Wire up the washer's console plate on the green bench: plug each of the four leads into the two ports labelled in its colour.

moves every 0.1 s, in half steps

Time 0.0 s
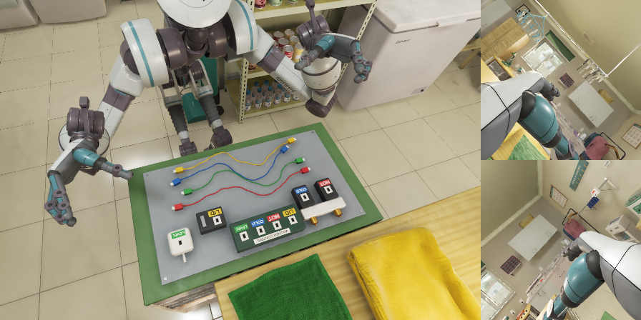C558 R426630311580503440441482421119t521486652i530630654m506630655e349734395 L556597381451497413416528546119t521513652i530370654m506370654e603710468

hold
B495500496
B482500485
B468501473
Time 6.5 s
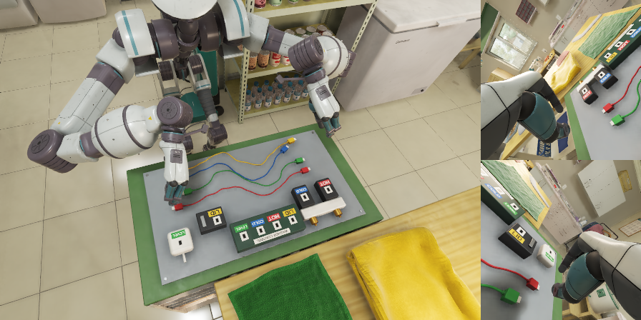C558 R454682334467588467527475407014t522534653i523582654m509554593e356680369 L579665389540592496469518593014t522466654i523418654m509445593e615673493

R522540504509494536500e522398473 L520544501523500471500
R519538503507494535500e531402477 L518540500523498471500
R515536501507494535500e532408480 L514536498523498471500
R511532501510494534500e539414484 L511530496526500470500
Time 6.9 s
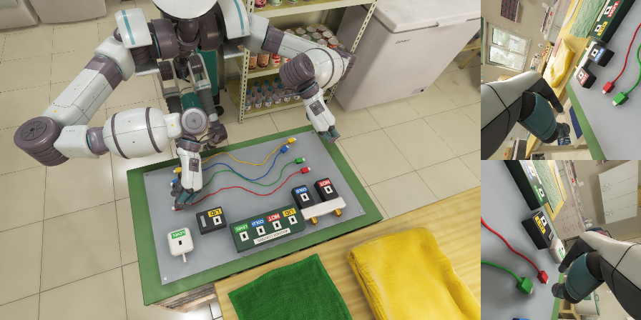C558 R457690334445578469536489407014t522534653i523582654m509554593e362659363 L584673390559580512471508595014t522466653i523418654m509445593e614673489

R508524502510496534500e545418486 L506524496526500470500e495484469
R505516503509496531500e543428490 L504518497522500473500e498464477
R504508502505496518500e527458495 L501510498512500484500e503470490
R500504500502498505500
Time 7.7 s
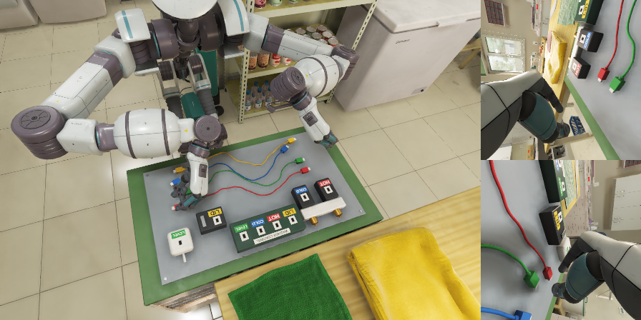C558 R457693335433568471539500408013t522535653i523581654m509554593e370645361 L585675390570568521471500596014t522466653i523418654m509445593e613667483

R504514493t500504499i500497499m500500499e504488500
R504514491t500501500i500500501m500500499e504486500
R504514493i500502500m500501500e504488500
R502518496t500504499i500498499m500500499e500488500
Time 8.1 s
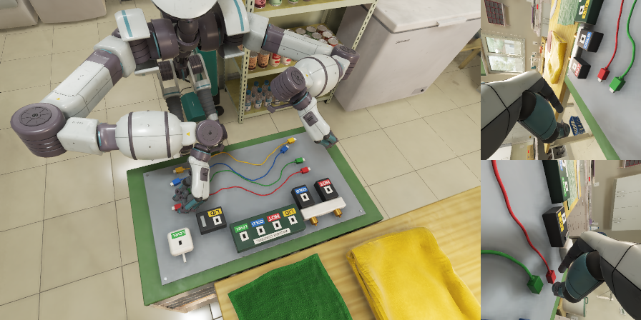C558 R458696333433568471539500408012t522536653i523582655m509555593e371642361 L585675390570568521471500596014t522466653i523418654m509445593e613667484

R498524499t500501500i500498500m500500501e502488501
R500522500t500502500i500498500m500499500e504488500
R500516500t500505499i500495499m500500498e504490500
R500510500t500510497i501490497m500499496e500496500
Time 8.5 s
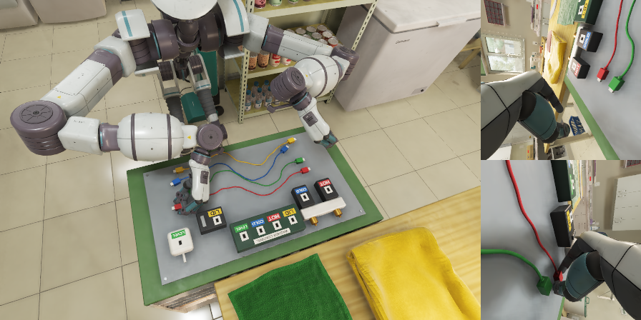C558 R458700333433568471539500408007t522539653i523579654m509554592e372640361 L585675390570568521471500596014t522466653i523418654m509445593e613668483

Rt500499500i500502500m500500501e502496501
Rt500501500i500499500m500500501
Rt501504499i501496499m500501497
Rt501509498i501492498m500500496
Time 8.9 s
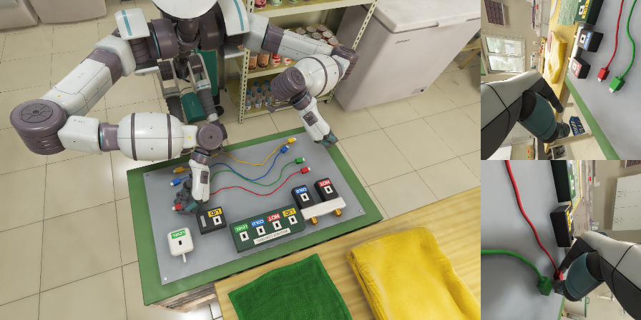C558 R458700333433568471539500408004t522542652i524578654m509555589e372639361 L585675390570568521471500596014t522466653i523418654m509445593e613667484

R501502498m500500496
R502502496i501491498m500500496e506490501
R504502497m500500496e506482501
Rm500500496
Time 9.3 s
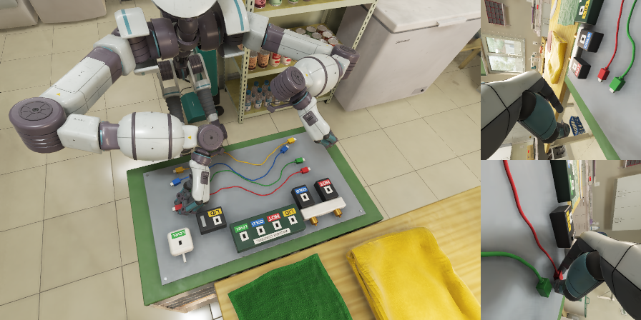C558 R458700332433568471539500408003t522542652i524576654m509554585e373637361 L585675390570568521471500596014t522466653i523418654m509445593e613667484

Rt500509498m500500496
Ri501492498m500500496
hold
Rt501509497m500501497
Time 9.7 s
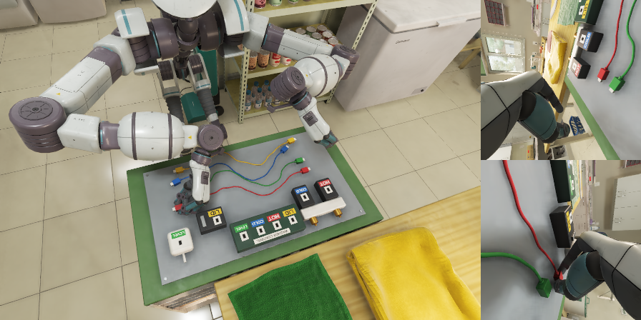C558 R458700332433568471539500408003t521542653i524576654m509554580e373637361 L585675390570568521471500596014t522466653i523418654m509445593e613667484

hold
hold
R505476498491500487500e489468508 L495502497e501500498
R514448498480498472500e478452514 L491504496e501494494
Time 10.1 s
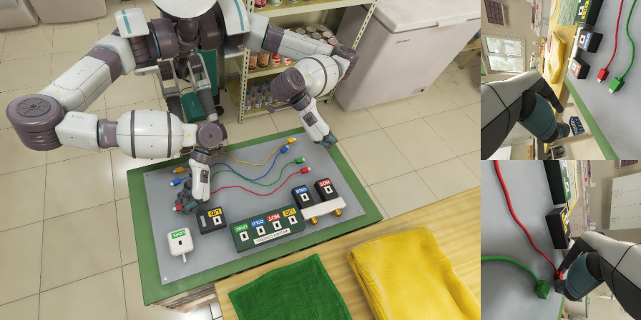C558 R459697332437571468539493408003t521542652i524576654m509556579e373634362 L584676389570568521471500596014t522466653i523418654m509445593e613667484

R530428497474496463500e476464513 L485504495e501486489
R546430493473494456500t502508498e479488507 L481504493e500482487
R560438487475492452500t502506499i501494499e482502505 L478506489e498480486
R568450484480488450500t502508498i501493498e484512501 L477510489e495478482
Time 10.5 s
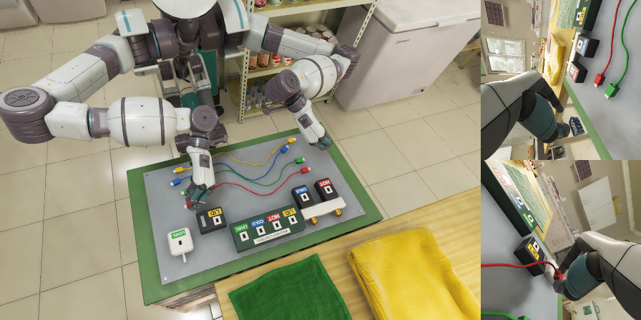C558 R471683330464580452536464414004t521542652i524577654m509556578e368630364 L580677388570568521471500596014t522466653i523418654m509445593e613663481

R575460483484482450500i501491498e484520501 L475512488e494478479
R578466482488480447500t501509497e480542499 L472510489e496478480
R578474482496476449500t501510498 L472512489e496480480
R578478478502474450500 L472512489e494480479
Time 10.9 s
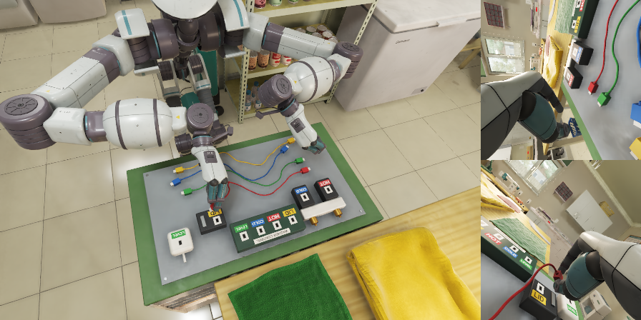C558 R489676326502583445532447421003t521542653i524576654m509555578e365636364 L575679386570568521471500596014t522466653i523418654m509445593e612659476

R581482475510472452500 L472514489e494480479
R582488473518472453500 L474514490e493482479
R583494471526474455500 L477514489e493488479
R584500470534476459500 L475516488e493488479
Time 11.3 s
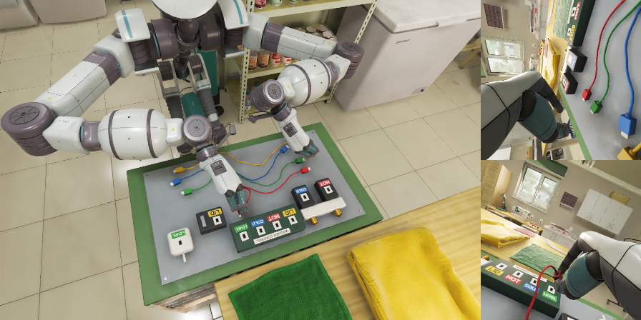C558 R509674321538584462529450418003t521543653i524577655m509555578e364644363 L569682383570568521471500596014t522466653i523418654m509445593e610655471

R586506469540480464500 L477518489e494488481
R586514469543482467500 L479516492e494494484
R585528472545486471500 L481518493e493496483
R576542472551490474500 L484518492e495496487
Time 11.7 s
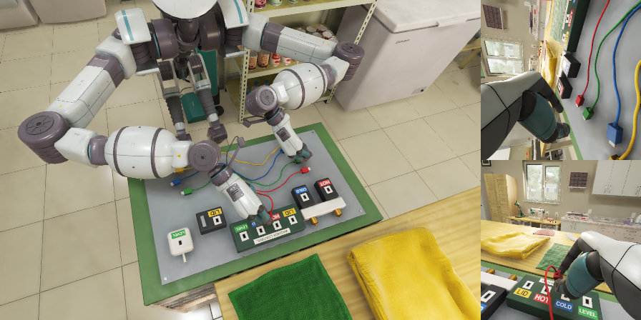C558 R528677317559581495531472409003t521543653i524577655m509555578e372650361 L565686381570568521471500596014t522466653i523418654m509445593e608653467

R552548476553494479500 L486516493
R526548484550498484500 L487516494
R509532491531500491500 L488514497e497498492
R504518497t502508498i501492498 L492514498e501488498
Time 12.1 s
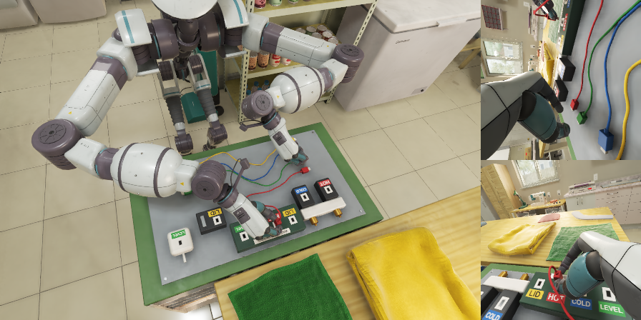C558 R534685315566573519531496405003t521543653i524577655m509555578e378655359 L562689380570568521471500596014t522466653i523418654m509445593e607653464

Rt502504499i500495499 L496512500e502482501
R499504502t502503499i500497499m500500501 L498512499499500502500e500486500
Rm500500502 L500510500e501486503
L500506500e501486503
